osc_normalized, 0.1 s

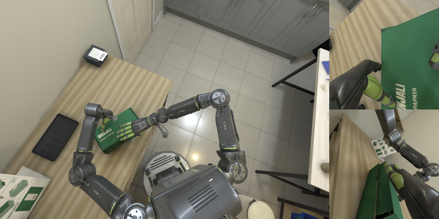R 411 123 969, 17 38 -91, -11 93 36, 29, tips 55 104 74, 27 143 97, 4 153 102, -18 145 97, -40 123 85. L 524 261 937, -39 35 -85, -64 56 53, 96, tips 15 9 124, 21 -105 124, 4 -106 125, -12 -107 122, -27 -103 103. Base. Camera 220 95 1885, 26 -20 -94, -40 -91 9

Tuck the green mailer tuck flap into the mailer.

[0.007, 0.005, -0.065, -0.013, 0.043, -0.012, 0.39, 0.000, 0.000, 0.000, 0.000, 0.000, 0.000, 0.000, 0.000, 0.000, 0.000, 0.000, 0.000, 0.000, 0.000, 0.000, 0.000, 0.000, 0.000, 0.000, 0.000, 0.000, -0.77, 0.000, 0.000, 0.000, 0.000, 0.000, 0.000, 0.000, 0.000, 0.000, 0.000, 0.000, 0.000, 0.000, 0.000, 0.000, 0.000, 0.000, 0.000]
